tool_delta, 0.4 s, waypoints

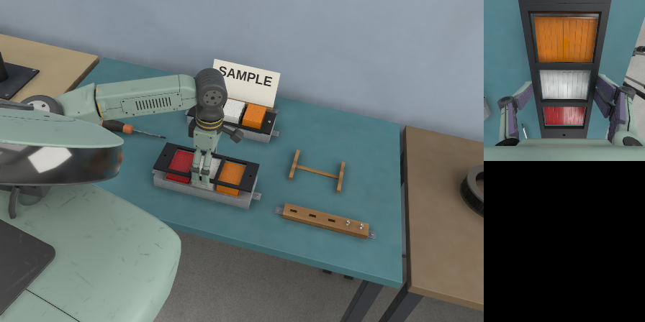R -13 823 808, 0 100 0, -24 0 -97, 99. Base. Camera 894, 7 70 71, 100 -10 0

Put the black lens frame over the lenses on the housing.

R498500501500500500491 B500500500
